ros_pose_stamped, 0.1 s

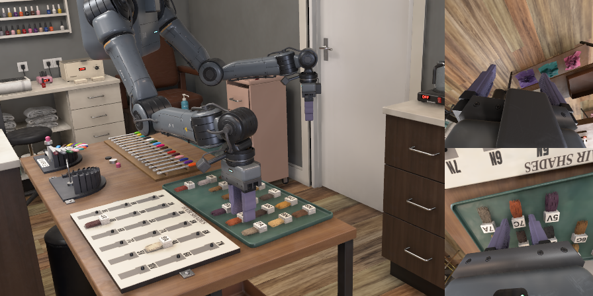R 442 -611 25, 0 0 -100, -63 78 0, 41. L 614 183 56, 0 0 -100, 0 -100 0, 94. Base. Camera 573 -1651 511, -15 94 -30, 99 14 -7
right_pose: {position: {x: 0.4422, y: -0.6106, z: 0.0249}, orientation: {x: 0.335, y: -0.942, z: -0.001, w: 0.000}}
right_gripper: {position: 0.0410}
left_pose: {position: {x: 0.6136, y: 0.1831, z: 0.0556}, orientation: {x: 1.000, y: 0.000, z: 0.000, w: 0.000}}
left_gripper: {position: 0.0940}
base: {forward: 0.0000, left: 0.0000, turn_left: 0.000}

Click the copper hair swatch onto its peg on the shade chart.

right_pose: {position: {x: 0.4421, y: -0.6106, z: 0.0199}, orientation: {x: 0.335, y: -0.942, z: 0.000, w: 0.000}}
